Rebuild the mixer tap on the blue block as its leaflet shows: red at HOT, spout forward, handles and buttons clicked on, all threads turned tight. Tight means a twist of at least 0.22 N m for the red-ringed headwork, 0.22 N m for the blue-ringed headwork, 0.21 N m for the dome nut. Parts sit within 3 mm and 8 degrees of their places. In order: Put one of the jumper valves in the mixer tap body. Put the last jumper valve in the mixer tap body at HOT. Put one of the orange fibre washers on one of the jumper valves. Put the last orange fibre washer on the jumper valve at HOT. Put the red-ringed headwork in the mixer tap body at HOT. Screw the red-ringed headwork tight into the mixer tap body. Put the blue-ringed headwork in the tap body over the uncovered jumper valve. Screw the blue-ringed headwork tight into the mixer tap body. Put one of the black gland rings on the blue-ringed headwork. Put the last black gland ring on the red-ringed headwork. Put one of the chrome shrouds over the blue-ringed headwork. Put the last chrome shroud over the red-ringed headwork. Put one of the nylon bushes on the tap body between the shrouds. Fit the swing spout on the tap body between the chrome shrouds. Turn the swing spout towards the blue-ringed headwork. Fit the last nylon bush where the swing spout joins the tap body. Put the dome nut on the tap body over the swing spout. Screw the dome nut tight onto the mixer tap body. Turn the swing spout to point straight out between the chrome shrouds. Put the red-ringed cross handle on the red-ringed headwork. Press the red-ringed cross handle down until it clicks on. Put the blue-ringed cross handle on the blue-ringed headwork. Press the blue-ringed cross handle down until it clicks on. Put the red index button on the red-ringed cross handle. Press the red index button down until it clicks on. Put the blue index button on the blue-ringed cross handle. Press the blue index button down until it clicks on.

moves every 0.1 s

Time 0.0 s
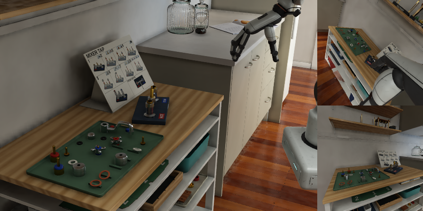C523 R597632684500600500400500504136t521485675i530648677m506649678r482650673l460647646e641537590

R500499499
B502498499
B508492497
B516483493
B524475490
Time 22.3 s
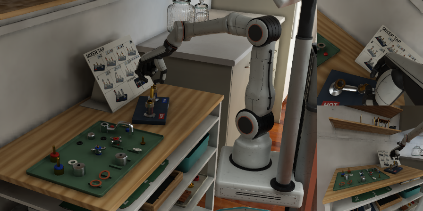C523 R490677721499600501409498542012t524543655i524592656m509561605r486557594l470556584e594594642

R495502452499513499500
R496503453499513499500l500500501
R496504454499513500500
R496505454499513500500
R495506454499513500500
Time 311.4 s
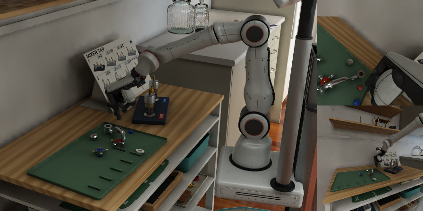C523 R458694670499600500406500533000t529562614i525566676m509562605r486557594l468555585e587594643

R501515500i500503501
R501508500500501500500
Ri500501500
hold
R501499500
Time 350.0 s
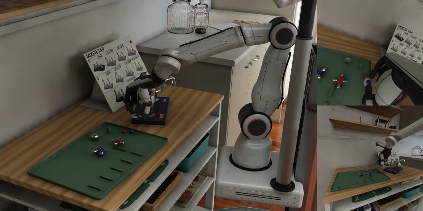C523 R477686659489599487432502573012t525542655i525588657m509562596r486559585l469558577e610595640

R500483547t500505498r499501497
R502484547502501499500m500501497l501501498
R504485547
R506485547502500499500
R508486547502500499500
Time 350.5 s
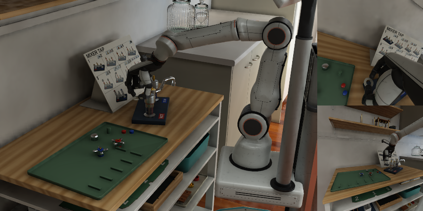C523 R477677685491599489432502573012t525542655i525588657m509563592r485560582l469559574e605594637

R510488548502501499500
R512489547502501499500
R515491546502500499500
R518494545502500499500
R519496545502501499500
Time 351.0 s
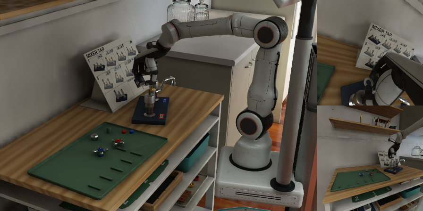C523 R484672711493599491432502573012t525542655i525588657m509563592r485560582l469559574e599594638

R520502539502501499500
R518507531
R513513520
R508515510501500499500
R503510503
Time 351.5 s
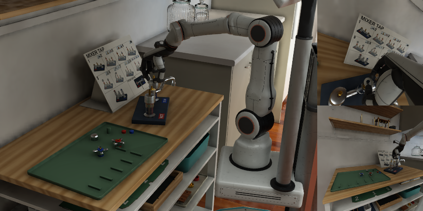C523 R491676726494600492432502573012t525542655i525588657m509563592r485560582l469559574e595594640

R501503500
Rt500503499i501496498m500500501
Rm500499502r500500501l501499501
Rm500499503r500499502l501499502
Rm500499503r500499503l501499503
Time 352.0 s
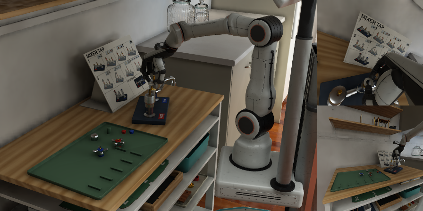C523 R491677726494600493432502573012t525542655i525588657m509563594r486559583l469558575e595594640

R500500499
hold
hold
hold
R501509500498500503500
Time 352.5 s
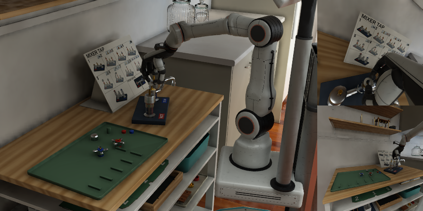C523 R491677726494600493432501573012t525542655i525588657m509562596r486559585l470557577e595594640

R502517500496500504500
R502518500497501503500
R501512500
R501506500
hold
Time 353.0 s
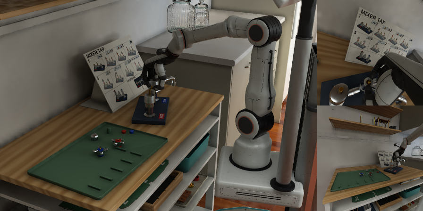C523 R492684726490599489433501574012t524542655i525588657m509562596r486559585l470557577e594594641

hold
R500501499500499500500i500498500m500500501
Rt500501500i500499500
Rt500499500i500501500m500500499
R500499500t500498500m500500499
R500491500t500497500i500503500
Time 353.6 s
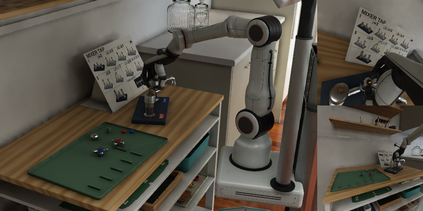C523 R491684726490599489432502573013t524541655i525588657m509562595r486559585l470557577e594594641

R500482500t500497500i500505500m500500501r500500501l500500501
R501485500t500496500i499507500m500500505r500500503l500499502
Rt500498500m500500507
R500500500m500500507r500500503l500500502
Rm500500505r500500503l501500502
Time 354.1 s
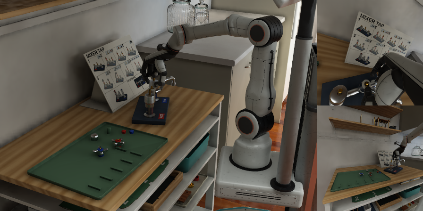C523 R492679726490599489432502573021t524537655i524596657m509562602r486559588l469556580e595594641

Rl501500502
Rt500497505i499506507m499500507r500499502
Rt500483516i500522518m498506531r500499502l500499501
Rt500464521i502540520m498537561l500499502
Rt499458514i505541511m499572563r500499502
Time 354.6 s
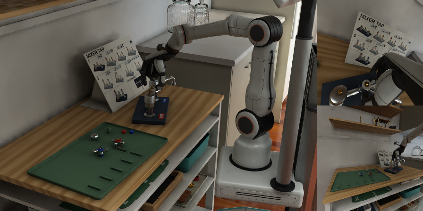C523 R491679726490599489432502573055t524519672i524621676m507569640r486558592l469556583e595594641

Rt498466504i507523503m502572538l501500502
Rt497483498i508510499m502551510
Rt498493498i505504499m502523500r500500501
hold
Rt500499500
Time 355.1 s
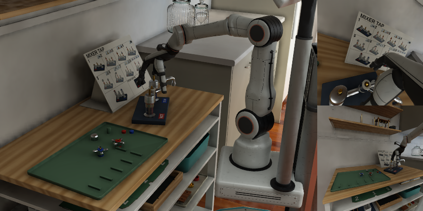C523 R491679726490599489432502573136t521485675i533648677m509649678r486557594l470555584e595594641

Rt500505501i500497501m500499500
R499492498500499500500t500512502i500490501m500493500
R497482495500498500500t500516501i500485501m500488500
R489479486501493500500t500513500i500488500m500488500
R479484473501487499500t500510500i500490500m500488500
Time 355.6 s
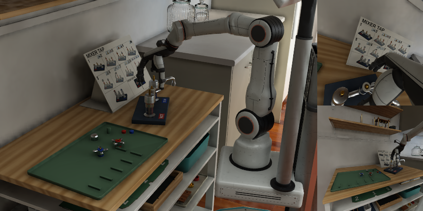C523 R489674723491599489428501570113t521501677i533633678m509638678r486557594l470555584e596594640

R472490466501483499500t500511500i500489500m500488500
R470496464501482499500t500514500i500489500m500488500
R471500465501482499500t500512500i500489500m500488500
R472503464501481500500t500510500i500489500m500488500
R472505465501481501500t502509500i500489500m500488500
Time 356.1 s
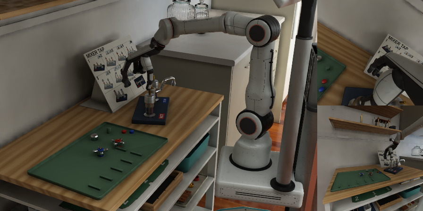C523 R475672704498600491409502542079t521517677i533616678m509619678r486557594l470555584e593594642

R473506467501482501500t501495500i500488500m500488500
R474506468500482500500t500491500i500488500m500488500
R475507467500481500500t500500499i500499500m500497500
R475508468501481501500t501520498i500496499m500496498r500500498l500500498
R475509468501482502500t500503500i500496500m500497500r500501500l501500500
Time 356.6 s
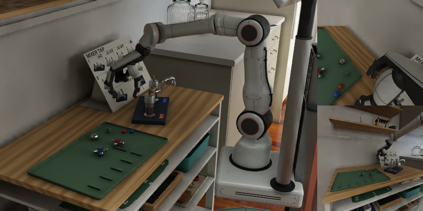C523 R461675686501600494400502508062t522521676i533605678m509606678r486557594l470556584e585594646

R475510468501482501500t500502501r500500501l500500501
R475511468501482501500t499502501m500497501r500500501
R475512468500482502500t500509500m500497500
R474514467500482502500t500511499i500495499m500495499r500500499l501500499
R474516468501482501500t502528494i499486497m500485496r500500496l501501496
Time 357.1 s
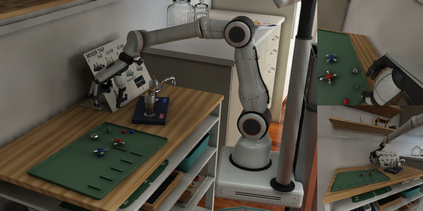C523 R448682668502600498403501474047t521531677i533598678m509599678r486557594l470555585e573597649

R474518466501482501500t500502500i500501500m500500501r499500500l501500500
R476521469500483502500t499496501m500504501r500500501l500500501
R478524472500484502500t499488503m500508502
R485525481500489502500
R494522490499494502500
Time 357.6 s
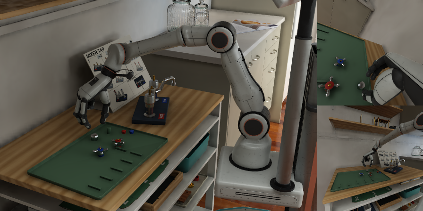C523 R436693652501600501415501447044t521534677i533599678m509599678r486557594l470556584e558602650

R499515498
hold
hold
R501500500500500500500
R501500500
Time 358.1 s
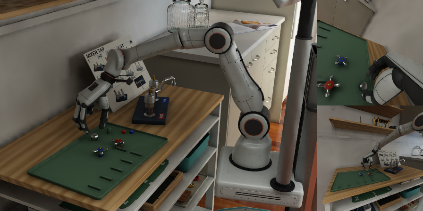C523 R435697651500600500417500445044t521533677i533599678m509599678r486557594l470556584e556603651

hold
R501507501
R500519501
R500524501
R501518501
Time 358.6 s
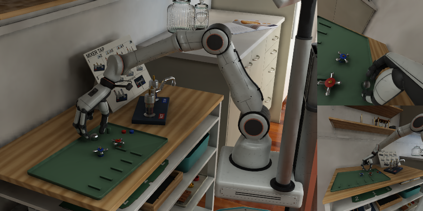C523 R435705651501600500417501445044t521533677i533599678m509599678r486557594l470556584e554605651

R501509500
hold
R501501500
hold
Rt500503500i501499500m500499500
Rt500507500i500495500m500495500
hold
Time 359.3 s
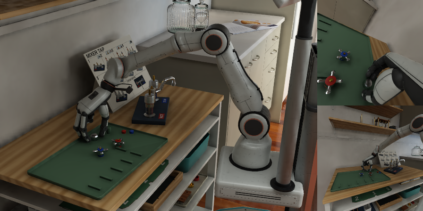C523 R435707651500600500416500445039t521535677i534596678m509596678r486557594l470556584e553605652

Rt500507500i500495500m500495500
Rt500506499i500495500m500495500
Rt500507499i500495500m500495500
Ri500495500m500495500
Rt500504500i500495500m500495500
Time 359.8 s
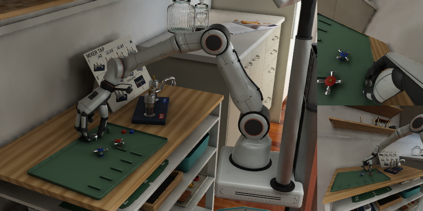C523 R435707651500600500416500445025t521542677i534590678m509589678r486557594l470556584e553605652

Rt500498500i500499500m500495500
Rm500495500
Rt500504499i500497499m500499499
Rt501510498i499494499m500499499r500500497l500500498
Rt501515497i499492498m500497498r500500496l501500496
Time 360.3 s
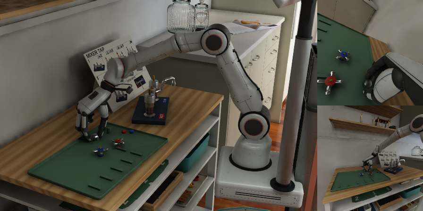C523 R435707651500600500416500445023t521543676i534588678m509586678r486557592l470556583e553605652

R501497500m500496498r500500496l501501496
R502493500i499492498m500495498r500500496l501501496
R501488500t502512497r500500496l501501497
R501486500r500501496l501501497
R501489500r500501496l500501497
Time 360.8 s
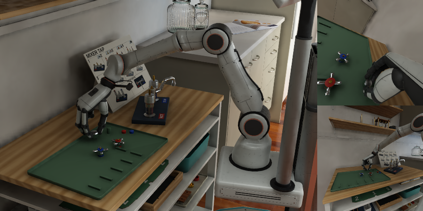C523 R435703651500600500416500445021t521544676i534588679m509585677r486558586l470557577e555604651

hold
Rr499501496l500501497
hold
Rr499501497l500501497
hold
Rr500502498
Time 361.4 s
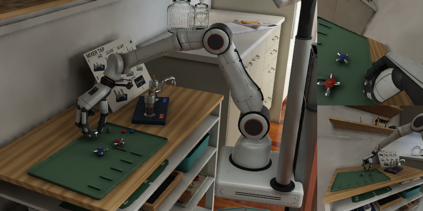C523 R435702651500600500417500445021t521544676i534588679m509585677r486559580l469559573e555604651

R501498501
hold
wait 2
R503490503500499500500
R507480507500498500500
R513472516500496500500
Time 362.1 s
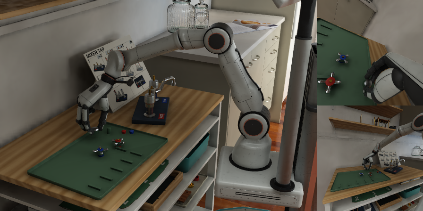C523 R436698653500600500417500444021t521544676i534588679m509585677r486560580l469559572e557603651

R520471524500493500500
R525470530500491500500
R528472533499490499500
R528475535499490499500
R529477536500490499500
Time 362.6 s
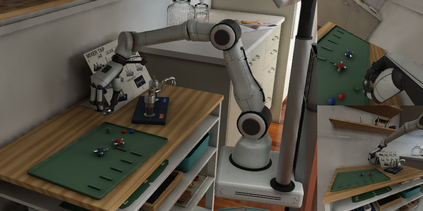C523 R448683669499600500427499431021t521544676i534588679m509585677r486560580l469559572e563601655

R530478536500490498500t503512497r499501499
R531480537500489498500
R531482537500489498500
R532483538500489498500
R531485538500489498500
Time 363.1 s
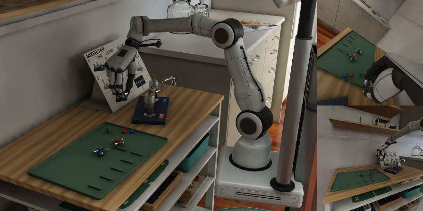C523 R464673690499600501443500418021t522544676i534588679m509585677r485561579l469559572e565602662

R532486539500489498500
R532488539500489498500
R532490539500490498500
R532492539500490498500
R532496538500490498500
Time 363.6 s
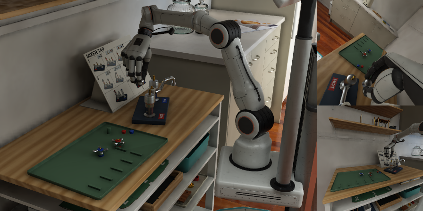C523 R481667711499600501460500408021t522544676i534589679m509585677r485561579l469559572e564605672

R529502535500492498500
R524507529500494498500
R516512519500495498500
R509516509i498491497m500497499
R503511503
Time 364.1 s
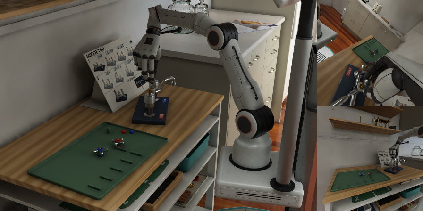C523 R491671725500600500470500405021t522544676i534588679m509585677r485561579l469559572e563609680

hold
R501499499
hold
R501500499
R501504498
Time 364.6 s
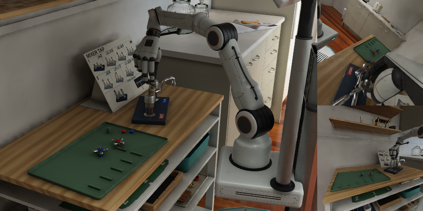C523 R491673725501600501470501405021t522544676i534588678m509585677r485561579l469559572e563609680

R500509498
R500511498
R501509499
hold
R501500499
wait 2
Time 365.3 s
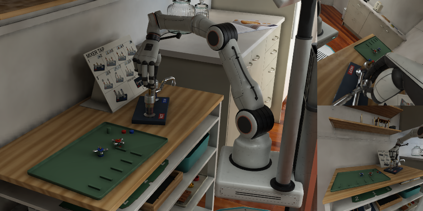C523 R491677725501600500470501405021t522543677i534588678m509585677r485561579l469559572e563609680

R501500499500512500500t501516496i499491498m499496499r500501500
R501500500500526500500i498490497m499496498
R501500500501533501500t502517495
R501499499501537501500
R501499499501540501500
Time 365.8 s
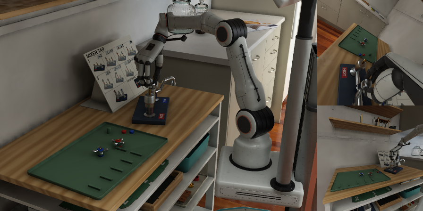C523 R491677725502600500431501428021t520544676i534588678m508585677r486561580l469559572e572603672

R501500500501543501500
R501499500502542501500
R501499499502541501500
R501500499502539501500
R501500499502536501500
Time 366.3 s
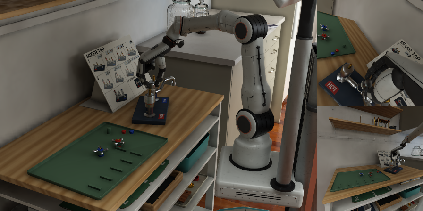C523 R491677725501600498400501496021t520544676i534588678m508585677r486561580l469559572e586595653

R501499499503533501500
R501499500502530501500
R500500500502527500500
R500500500502525499500
R500500500502523500500t504516496
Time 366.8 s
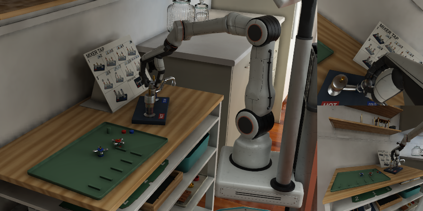C523 R491677725500600499413500549021t520544676i534588678m508585677r486561580l469559572e594594642

R501500500501522500500
R501500500501522499500
R500500500501522499500
R500500499501524499500
R501500500500526499500
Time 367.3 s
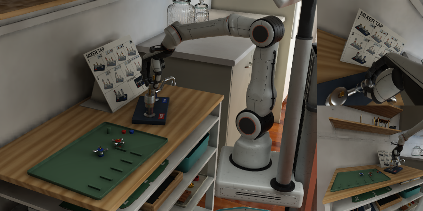C523 R491677725499600500442499581021t521544676i534588678m508585677r486561580l469559572e596594640

R501500500500529499500
R500500500501533499500
R500500500501536499500
R501500500500539499500
R501500500500540499500
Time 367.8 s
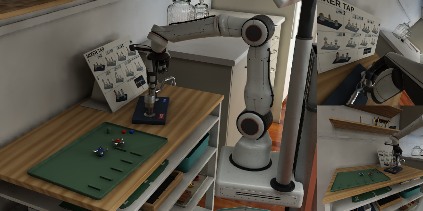C523 R491677725498600501502499600021t521544676i534588678m508584677r486561580l469559572e588594645

R500500500500536499500
R500500500499523499500
hold
hold
Rt503514497i499492498m500498500
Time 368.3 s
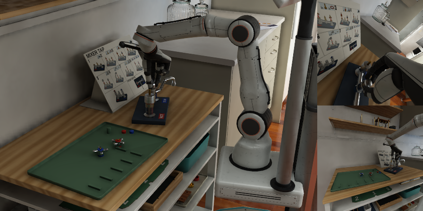C523 R491677725499600501536499593021t520544676i534588678m508584677r486561580l469559572e578596649

Rt501505499i500497499m500499500
R501500501499498500500t500499500i500501500m500501500
R501500501499494500500t500499500
R501500500500482500500t500499500i499502500m500502500
R501500500500470500500t500499500i500503500m500503500
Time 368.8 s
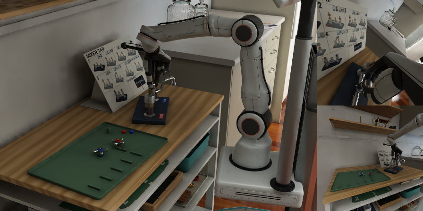C523 R491677725499600501518499598026t520541677i533589678m508586677r486561580l469559572e581595648

R501499500500463500500t500497500i500504500m500504500
R501499500500461501500t500498499
R501499500500463501500t500498499
R501499500500466501500t500501500m500502500r500497504l501498504
R500499500500469501500t501501500m500503500r501496505l500498504
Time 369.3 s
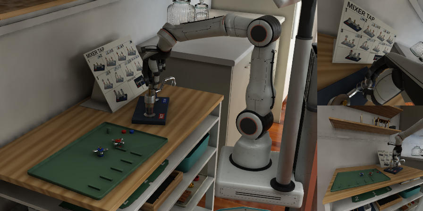C523 R491677725501600500452500588032t520539676i534593678m508591677r486559582l469558574e594594641

R500498500500472502500m501503500r501497509l500498508
R500498500500476502500t501501500r500500506l500499506
R500499501500478502500r500500504
R500499501499478501500r499500503l501500502
R500499500499478501500r500500503l501500502
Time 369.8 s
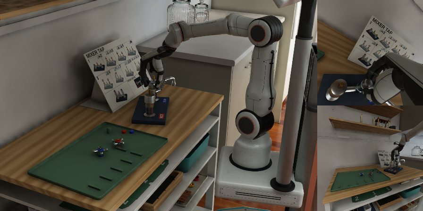C523 R491677725501600500418500558032t521540676i534593678m509593677r486557590l469556582e595594640

R500499500500478501500r500500503l501500502
R500499500500477501500r500500503l500500502
R499499500499474501500l500499502
R499499500499472501500
R500499500499469501500
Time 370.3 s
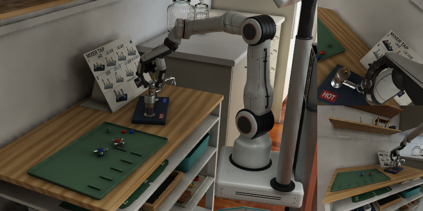C523 R491677725500600501401500513032t521540676i534593678m509593677r486557594l469555585e590594646

R500499500499467501500l501500500
R499500500499464500500
R499500500498460500500
R499500499498458500500
R499500499498457499500
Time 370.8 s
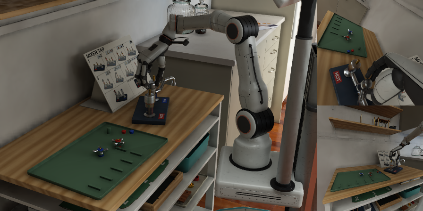C523 R491677725500600502418501443032t521540676i534593678m509593677r486557594l470555585e579598663

R499499499499459499500
R500499499498462499500
R500499499498465499500
R499500499499470499500
R499500499499482499500
